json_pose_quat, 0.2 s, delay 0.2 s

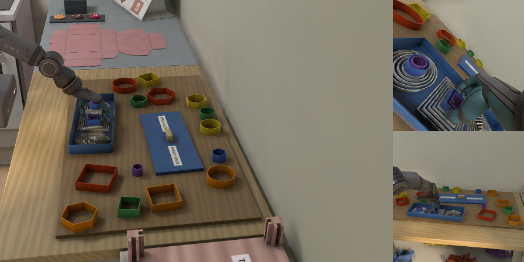R 467 -236 897, 2 -2 -100, 100 -7 2, 37, tips 13 14 104, 18 63 105, 3 63 105. Base. Camera 513 -1652 1661, 17 85 -50, 98 -18 3
{"arm": {"position": [0.467, -0.236, 0.897], "rotation": [0.012, 0.732, 0.681, 0.001], "gripper": 0.037, "thumb": [0.013, 0.014, 0.104], "index": [0.018, 0.063, 0.105], "middle": [0.003, 0.063, 0.105]}, "base": [0.000, 0.000, 0.000]}

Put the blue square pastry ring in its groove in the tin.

{"arm": {"position": [0.467, -0.236, 0.903], "gripper": 0.045, "thumb": [0.012, 0.010, 0.104], "index": [0.018, 0.069, 0.105], "middle": [0.003, 0.069, 0.105]}}
